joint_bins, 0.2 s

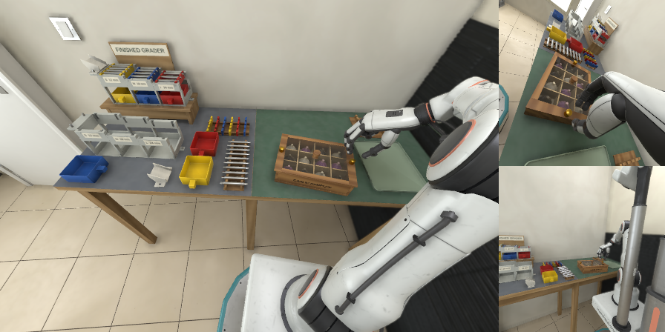R joints 34 19 90 9 102 -145, 552 -159 122, 3 8 -100, 35 93 8, 32, tips 21 40 177, 34 93 178, 9 93 178, -14 57 94, -30 55 85. Torso joints 373. Base. Camera 17 167 614, 63 10 -77, 16 -99 0

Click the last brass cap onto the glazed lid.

128 126 133 129 125 128 60 128 128 128 128 128 128 128 128 128 128 128 128 128 128 128 128 128 128 128
